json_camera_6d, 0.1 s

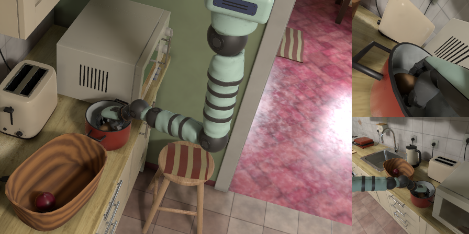R -276 51 2005, -24 66 71, -75 -59 30, 48, tips 16 14 124, 23 77 125, 5 78 125, -13 72 122, -33 72 110. Camera 1460, 15 -73 -67
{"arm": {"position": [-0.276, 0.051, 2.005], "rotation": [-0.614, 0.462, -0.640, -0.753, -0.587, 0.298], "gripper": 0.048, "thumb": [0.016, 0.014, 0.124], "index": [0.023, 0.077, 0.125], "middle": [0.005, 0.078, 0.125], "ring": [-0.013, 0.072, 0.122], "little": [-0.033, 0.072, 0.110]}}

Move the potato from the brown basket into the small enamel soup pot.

{"arm": {"position": [-0.279, 0.059, 2.013], "rotation": [-0.614, 0.462, -0.640, -0.752, -0.588, 0.298], "gripper": 0.034, "thumb": [0.018, 0.035, 0.121], "index": [0.022, 0.065, 0.123], "middle": [0.005, 0.071, 0.123], "ring": [-0.013, 0.070, 0.121], "little": [-0.034, 0.072, 0.110]}}
